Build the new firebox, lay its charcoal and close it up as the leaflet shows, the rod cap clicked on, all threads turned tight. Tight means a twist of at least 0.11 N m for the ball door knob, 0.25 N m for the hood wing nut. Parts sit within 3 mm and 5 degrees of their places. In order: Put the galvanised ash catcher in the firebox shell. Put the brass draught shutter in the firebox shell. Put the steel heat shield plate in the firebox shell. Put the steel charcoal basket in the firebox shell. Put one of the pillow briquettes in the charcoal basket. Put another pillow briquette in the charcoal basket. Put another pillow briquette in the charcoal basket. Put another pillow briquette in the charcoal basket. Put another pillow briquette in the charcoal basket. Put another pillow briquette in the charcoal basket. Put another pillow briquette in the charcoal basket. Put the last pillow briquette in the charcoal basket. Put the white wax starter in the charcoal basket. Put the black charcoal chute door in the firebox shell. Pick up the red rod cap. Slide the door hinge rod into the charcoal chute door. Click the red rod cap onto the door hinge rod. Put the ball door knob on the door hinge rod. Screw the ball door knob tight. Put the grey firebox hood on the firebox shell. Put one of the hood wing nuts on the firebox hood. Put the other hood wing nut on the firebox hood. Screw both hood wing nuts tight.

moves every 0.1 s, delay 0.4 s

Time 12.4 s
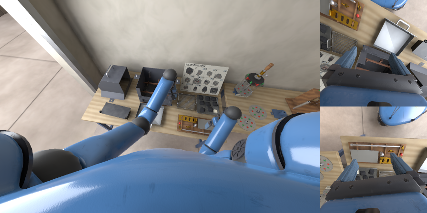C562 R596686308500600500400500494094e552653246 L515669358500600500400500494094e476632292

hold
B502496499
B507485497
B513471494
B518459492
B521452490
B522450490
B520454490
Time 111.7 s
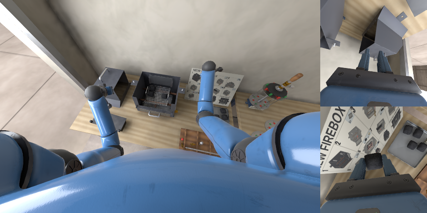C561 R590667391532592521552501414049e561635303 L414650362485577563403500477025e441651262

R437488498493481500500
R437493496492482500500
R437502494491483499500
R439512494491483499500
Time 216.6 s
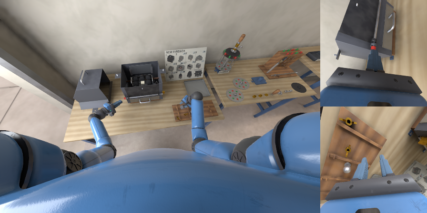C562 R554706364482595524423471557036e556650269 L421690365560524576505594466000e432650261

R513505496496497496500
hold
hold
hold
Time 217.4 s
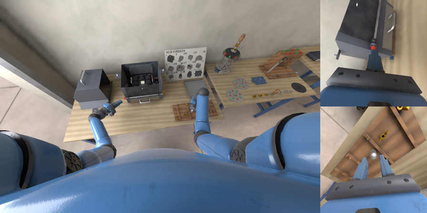C562 R574709357499600500410499543036e560648278 L421690366560524576505594466000e432650261

R500515500
R500513500
R500507500
R500502500
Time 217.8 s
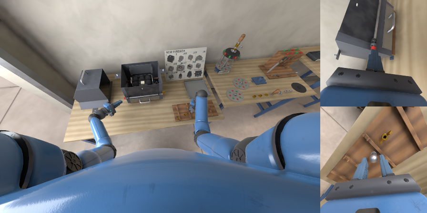C562 R574715357500600500409500542036e560648278 L421690365560524576505594466000e432650261

hold
R500500499500500500464
hold
hold
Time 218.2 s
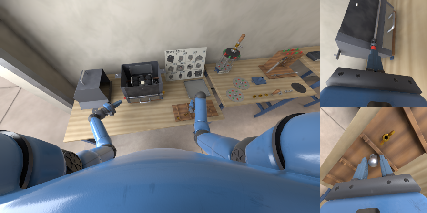C562 R574720357500600500409500542036e560647279 L421690365560524576505594466000e432650261

hold
hold
hold
hold
hold
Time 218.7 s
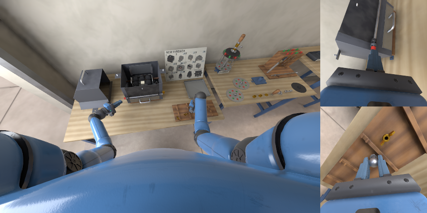C562 R574720357500600500409500542026e560647279 L421690365560524576505594466000e432650261

R500485500 L505497493
R500472501501500500500 L511494484
R500473502504497501500 L519497474
R500481503508494503500 L526500467
R498492506513490505500 L529502463
R496502509517487506500 L528502465
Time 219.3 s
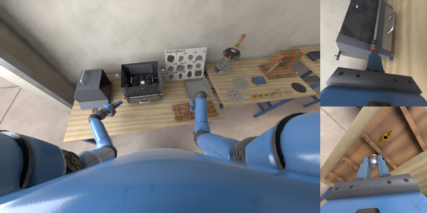C562 R574716357500600500409500542025e560647278 L423689363560524576505594466000e433650259

R493505510520486505500 L523502472
R489502512522486505500 L516501481
R487498512523486504500 L508500491
R485495512524487503500 L502500497
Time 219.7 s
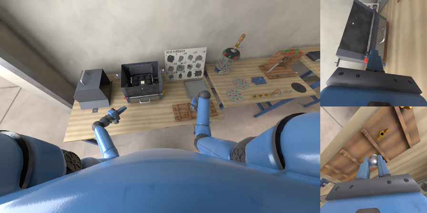C561 R573709359494599515405489530025e559649274 L434689349560525576505594466000e444653246

R484491511525489502500
R484486510526490501500
R483481509526491500500 L500500500
R481477507526493499500
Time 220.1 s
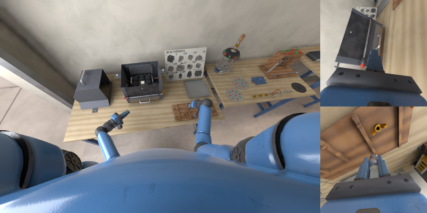C561 R569710364481588544403477503025e558652263 L440690342560524576505594466000e451652237

R480472505527495498500
R479468504528496498500
R476464501528497499500
R473460498527498499500
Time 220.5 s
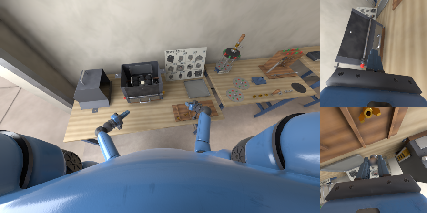C561 R561703369472565571404480481025e555653253 L439690342560524576505594466000e451652237

R472462494523500500500
R470464492519500502500
R470468491516499502500
R473474491513499502500
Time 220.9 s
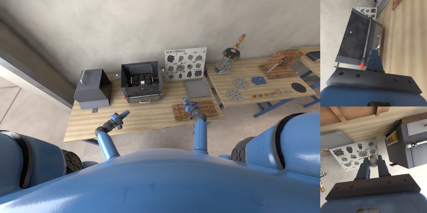C562 R551688370469531590405493470025e553652242 L440690342560524576505594466000e451652237

R479482492508499502500
R490491496
R498497499
R500500500501500500500
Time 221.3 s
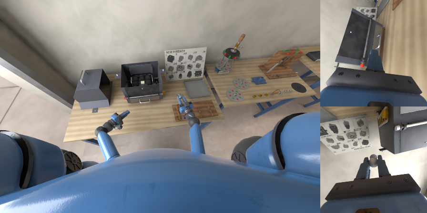C561 R539674366470506595405500469025e553651233 L440690342560524576505594466000e451652237

hold
hold
hold
B500501500
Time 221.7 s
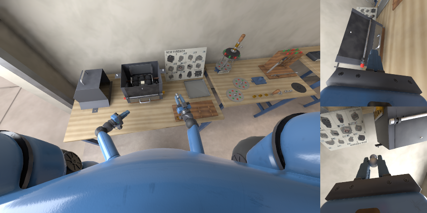C561 R535670365469500595405500469025e555651231 L439690342560524576505594466000e451652237

B501507498
B502515496
B503525494
R496499500 B503533492
B504541489
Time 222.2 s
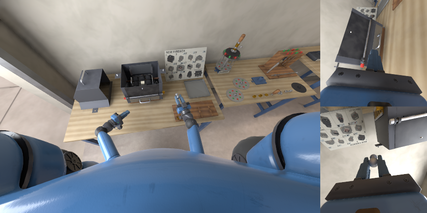C561 R534670365469500595405500469025e554651231 L439690342560524576505594466000e451652237

B506547488
B507551487
B507555485
B507558484
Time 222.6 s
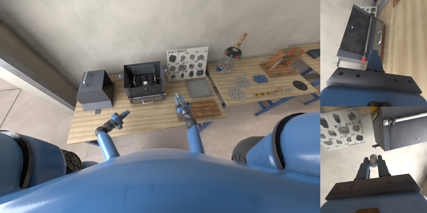C562 R534670365469500595405500469025e556651231 L439690342560524576505594466000e453652236

B508560484
B508560484
B507559484
B507556485
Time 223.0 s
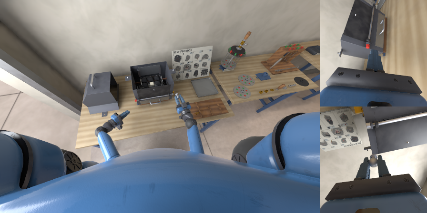C562 R534670365469500595405500469025e557651231 L439690342560524576505594466000e454652236

B506552486
B506547487
B505541489
B504535491
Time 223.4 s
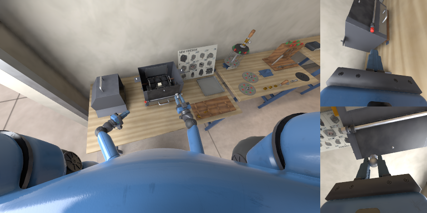C561 R535670365469500595405501469025e558651231 L440690342560524576505594466000e455652236

B503527493
B502518495
B501509498
R503500500
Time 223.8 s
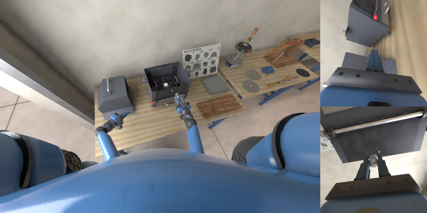C561 R535670365469500595405501469025e557651231 L440690342560524576505594466000e454652236

hold
hold
hold
hold
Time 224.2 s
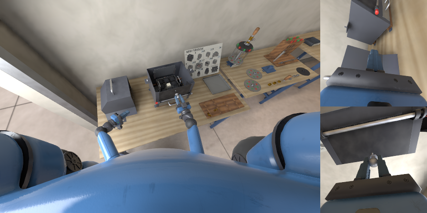C562 R535670365469500595405501469025e556651231 L440690342561524576505594466000e452652237

R499497500502500494500 B500500500
R500496501504500488500
R501498501506500483500
R501500501507500479500
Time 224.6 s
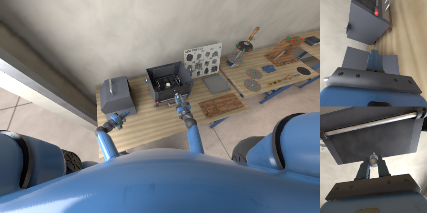C561 R534670365469500595405500469025e554651231 L439690342560524576505594466000e451652237

R500501500508500476500
R499501500508501475500
R499501501508501476500
R499501501507500477500
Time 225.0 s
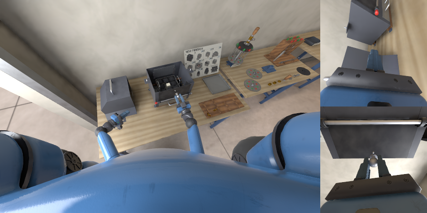C561 R534669365469500595407522470025e554651231 L439690342560524576505594466000e451652237

R499500503506500482500
R499500504504500488500
R500500503502500494500
hold
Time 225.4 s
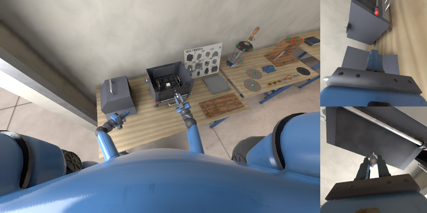C561 R535670365470500595422558475025e555651232 L440690342560524576505594466000e451652237

hold
hold
R498500506
R496500512500499500500
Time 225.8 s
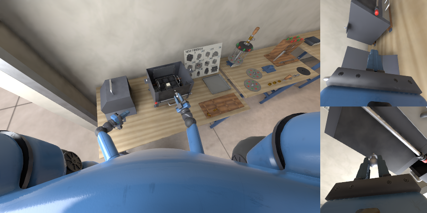C562 R534670367470500595433571479025e555651233 L439690342560524576505594466000e451652237

R497500512
R498500509
R497499507
R497499506499500504500
R499500503493500522500
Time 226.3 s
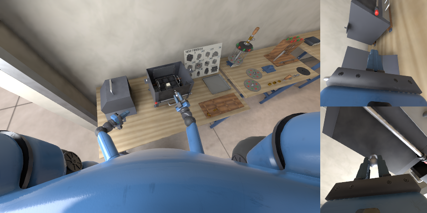C561 R533670369469500595433571478025e555652236 L439690342560524576505594466000e451652237

R499500501487500542500
R499500501484500552500
R499500501483499554500
R500500501483499553500
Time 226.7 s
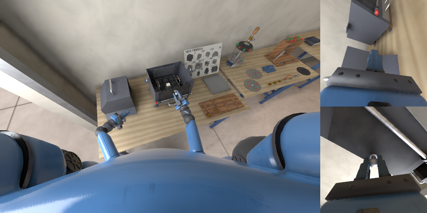C562 R532670373469500595431569478025e555652239 L439690342560524576505594466000e451652237

R500500501483500553500
R499500501482500553500
R499500501483499553500
R499499501483499553500
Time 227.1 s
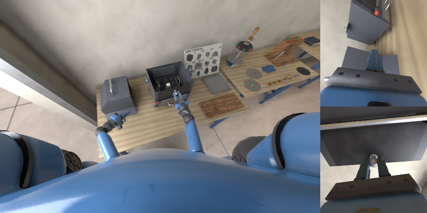C561 R532670373469499595405500469025e555652240 L439690342560524576505594466000e451652237

R499499501483499554500
R500499501483500553500
R500499501483500553500
R500500502483500554500
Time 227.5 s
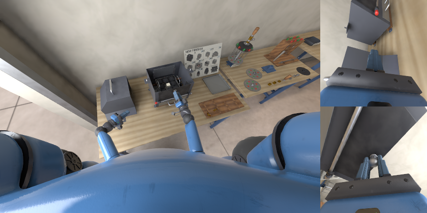C561 R532670373470499595438425480025e555652239 L439690342560524576505594466000e451652237

R499499502483500554500
R499499502483500553500
R500499501483500553500
R500499501483500553500
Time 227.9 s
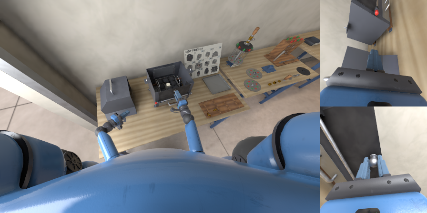C561 R532670373470500596514401504025e555652239 L439690342560524576505594466000e451652237

R499499501483500553500
R499500501483500553500
R499500502483500553500
R500500501483500553500
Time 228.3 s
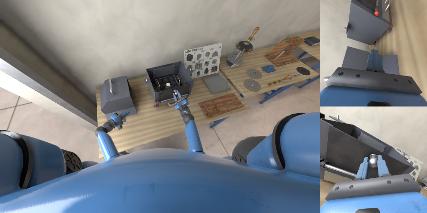C561 R532670373470501596581447525025e555652239 L439690342560524576505594466000e451652237

R499500501483500554500
R499500501483500554500
R499500501483500554500
R499500501483500553500
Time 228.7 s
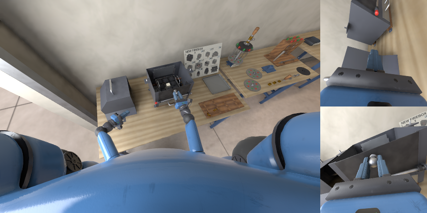C561 R532670373470501595591529529025e555652239 L439690342560524576505594466000e451652237

R499500501484499549500
R499500501490499531500
hold
hold
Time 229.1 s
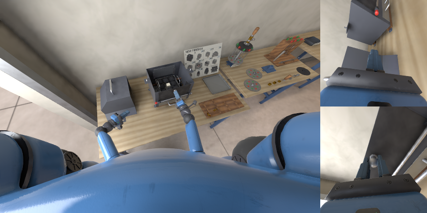C561 R532670373469501595539592512025e555652239 L439690342560524576505594466000e451652237

hold
R499500501500500500510
R499500501500500500509
hold
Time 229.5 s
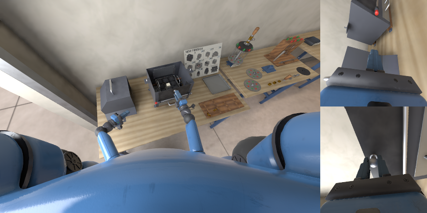C561 R532670373469501595492600497025e555652240 L439690342560524576505594466000e451652237

R500499501
R500499500505500487500
R501499499512500466500
R501500499516500452500
R500500499517500447500
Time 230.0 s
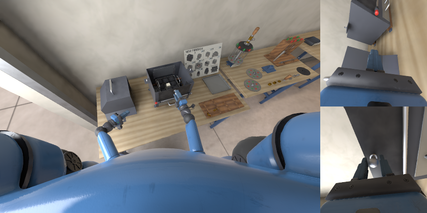C561 R532670373469501595491600496035e555652240 L439690342560524576505594466000e451652237

R500500500517501446500
R500500500517501447500
R500500499517500447500
R500500499517500447500
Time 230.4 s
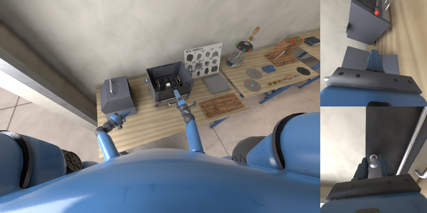C561 R532670373469500595535593511034e555652240 L439690342560524576505594466000e451652237

R500499500517500447500
R500500500517500447500
R500500500517500447500
R500500500517500446500
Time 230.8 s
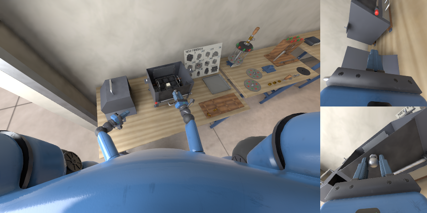C562 R532670373470501595590533528034e555652239 L440690342560524576505594466000e451652237

R500499500517500447500
R500500500517500447500
R500500500518500446500
R500499500517500446500
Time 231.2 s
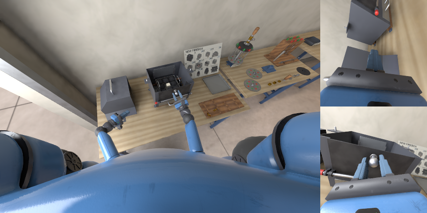C561 R532670373471501596583450526034e555652239 L439690342560524576505594466000e451652237

R500500500517500447500
R500500500517500447500
R500500500517500447500
R500500500517500447500
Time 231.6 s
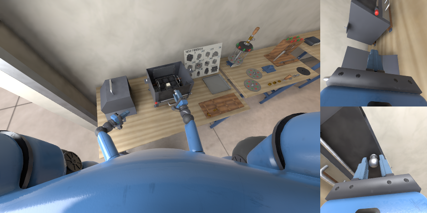C561 R532670373471499596518402505034e555652239 L439690342560524576505594466000e451652237

R500500500517500447500
R500500500517500447500
R500500500517500447500
R500500500517500447500
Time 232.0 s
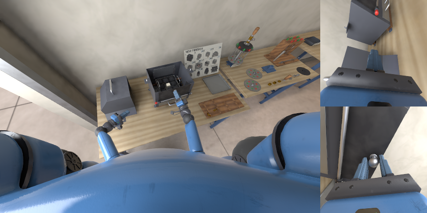C561 R532670373470499595441422480034e555652239 L439690342560524576505594466000e451652237

R500499500517500447500
R500499500517500447500
R500500499514500459466
R500500499507500481500
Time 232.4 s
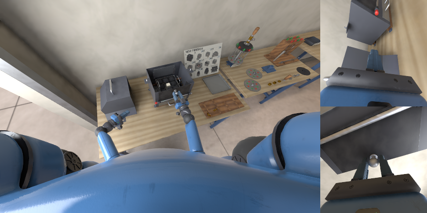C561 R532670373469499595405496469034e555652240 L439690342560524576505594466000e451652237

R500500500501500495500
hold
hold
hold
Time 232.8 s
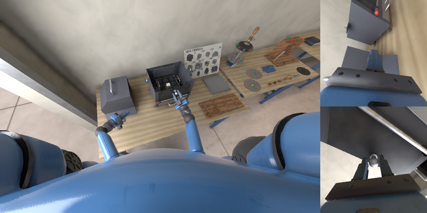C561 R532670373468499595430568477034e555652240 L439690342560524576505594466000e451652237

R500500500496500513500
R500500500489500534500
R500500500485500548500
R500500500483500553500
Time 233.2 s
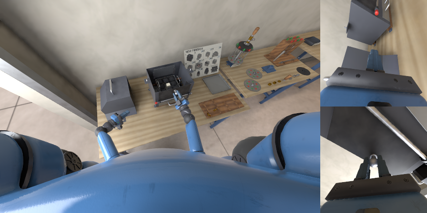C561 R532670373468500595433571478025e555652240 L440690342560524576505594466000e451652237

R500500500483500553500
R500500500483500553500
R500500500483500553500
R500500500483500553500
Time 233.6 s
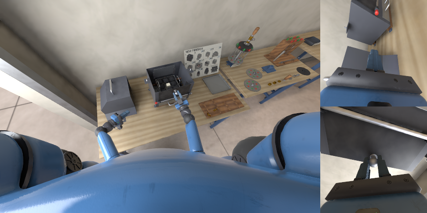C561 R532670373469499595410532471025e555652240 L440690342560524576505594466000e451652237

R500500500483499553500
R500500500483499554500
R500499501483500554500
R500499501483500553500
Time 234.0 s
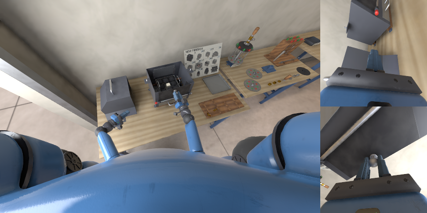C561 R532670373470499595418449474025e555652239 L440690342560524576505594466000e451652237

R500499500483499553500
R500500500483499554500
R500500501483500554500
R500500500483500553500
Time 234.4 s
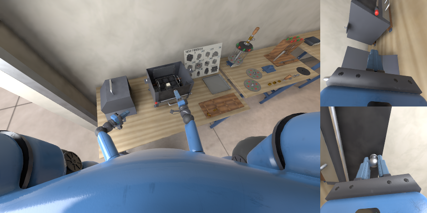C561 R532670373471499596484402494025e555652239 L439690342560524576505594466000e451652237

R500500500483500553500
R500500501483500554500
R500500500482500553500
R500500500482500553500
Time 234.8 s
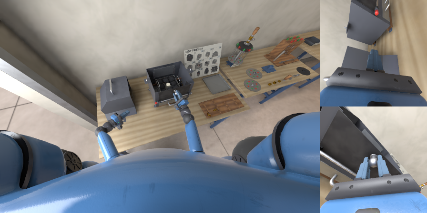C561 R532670373470500595560423519025e555652239 L439690342560524576505594466000e451652237

R500500500483500553500
R500500500483500553500
R500500501483500553500
R500500501483500553500
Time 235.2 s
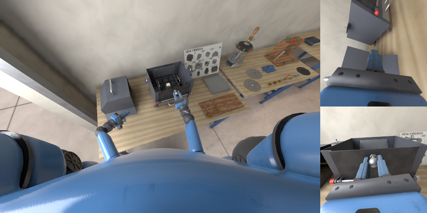C561 R532670373470501595595497530025e555652239 L439690342560524576505594466000e451652237

R500500500483500554500
R500500500483500554500
R499500501487499541500
R500499501494499519500
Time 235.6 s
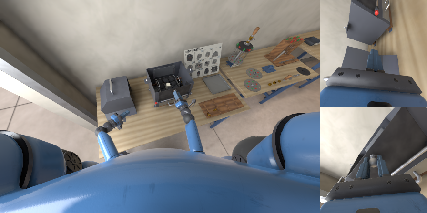C561 R532670373469501595565573520025e555652240 L440690342560524576505594466000e451652237

R500500500498500505500
hold
hold
R500500500500500500510
